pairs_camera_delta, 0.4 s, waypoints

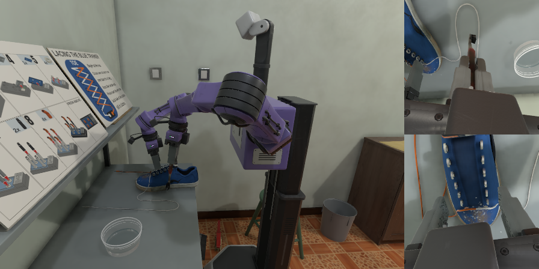R -210 134 1007, 16 92 35, 23 31 -92, 70. L -112 94 810, -19 93 32, -21 28 -93, 9. Base. Camera 567, 2 -95 -31

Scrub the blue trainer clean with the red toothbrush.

R: position x=+19 y=-33 z=-9 rotation rx=+2.6 ry=+20.0 rz=+11.2 grip=+24 | L: position x=-43 y=+23 z=-93 rotation rx=+7.2 ry=-43.4 rz=-12.3 grip=-9 | base forward=+0 left=+0 turn_left=+0.0
